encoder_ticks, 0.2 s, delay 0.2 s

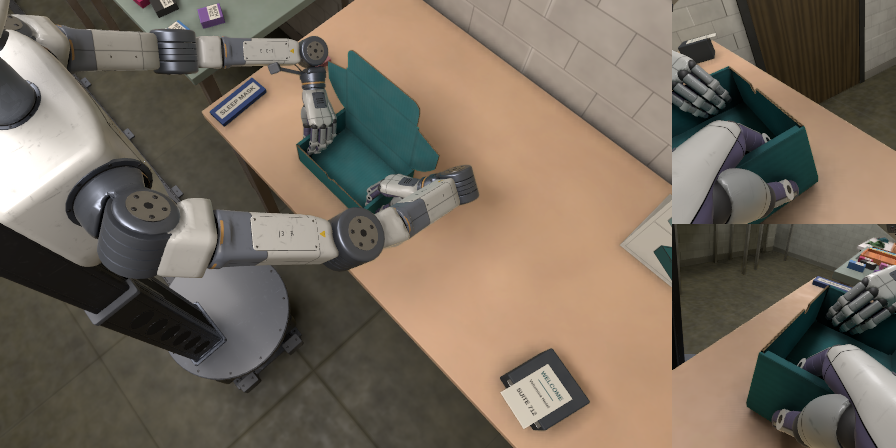R joints 50 28 -62 31 -73 99 79, 475 -275 832, -45 8 -89, -18 97 18, 5, tips 14 52 123, 20 73 125, 4 71 124, -13 68 121, -28 73 109. L joints 48 3 -57 35 -85 88 100, 471 -3 832, -46 -7 -88, 23 96 -19, 3, tips 19 -55 122, 21 -76 126, 4 -71 125, -13 -67 122, -27 -68 109. Torso joints 816. Camera 140 -618 1933, 20 33 -92, 75 -66 -7
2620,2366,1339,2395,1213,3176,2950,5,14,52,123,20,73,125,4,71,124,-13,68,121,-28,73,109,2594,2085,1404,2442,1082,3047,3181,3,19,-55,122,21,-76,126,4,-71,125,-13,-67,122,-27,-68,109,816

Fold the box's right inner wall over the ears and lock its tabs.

2634,2333,1332,2320,1210,3200,2934,0,16,65,117,20,64,123,4,68,124,-13,67,121,-28,74,109,2599,2077,1404,2426,1081,3048,3172,0,16,-64,118,21,-64,124,4,-67,123,-12,-65,121,-28,-68,109,816
